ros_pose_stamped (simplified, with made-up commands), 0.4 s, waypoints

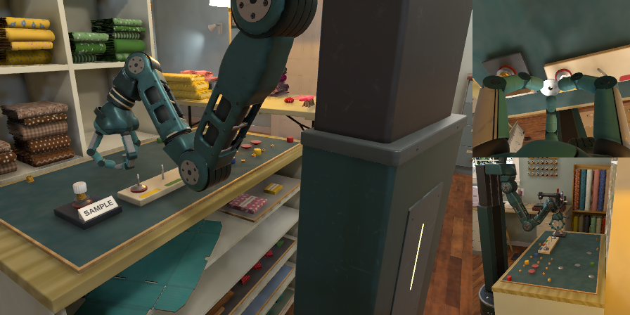R 454 113 871, 0 1 -100, -52 -86 -1, 26, tips 0 -23 135, 18 10 135, -18 11 135. Base. Camera -282 418 1145, 69 -65 -32, -68 -73 -1
pose: {position: {x: 0.4541, y: 0.1132, z: 0.8706}, orientation: {x: -0.963, y: 0.268, z: 0.001, w: 0.003}}
gripper: {position: 0.0264}
thumb: {thumb_x: 0.0000, thumb_y: -0.0226, thumb_z: 0.1353}
index: {index_x: 0.0180, index_y: 0.0104, index_z: 0.1354}
middle: {middle_x: -0.0182, middle_y: 0.0105, middle_z: 0.1351}
base: {forward: 0.0000, left: 0.0000, turn_left: 0.000}

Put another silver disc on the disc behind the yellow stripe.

pose: {position: {x: 0.4402, y: 0.0867, z: 0.8644}, orientation: {x: -0.931, y: 0.365, z: 0.001, w: -0.001}}
gripper: {position: 0.0225}
thumb: {thumb_x: 0.0000, thumb_y: -0.0208, thumb_z: 0.1343}
index: {index_x: 0.0148, index_y: 0.0088, index_z: 0.1335}
middle: {middle_x: -0.0164, middle_y: 0.0096, middle_z: 0.1341}
